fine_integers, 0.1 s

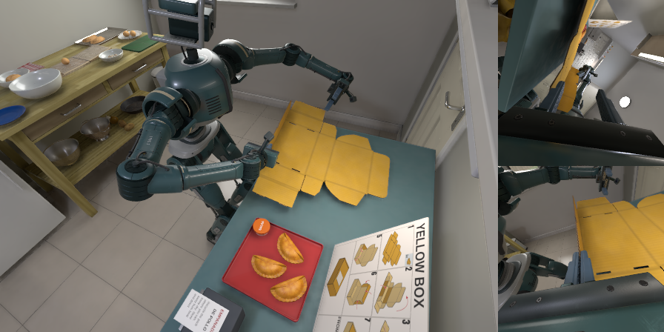R 364 -91 139, -13 90 -41, 99 8 -13, 2. L 492 308 111, -7 -100 -3, 34 -5 94, 60. Base. Camera 649 -699 755, -36 58 -73, 89 46 -7
36400,-9120,13921,-14825,-14754,-8075,233,49248,30817,11149,15979,2219,-3223,5997,0,0,0

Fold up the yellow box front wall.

34095,-9702,17885,-13438,-15622,-8408,0,49060,28524,8329,15995,2233,-3220,5997,8,14,0
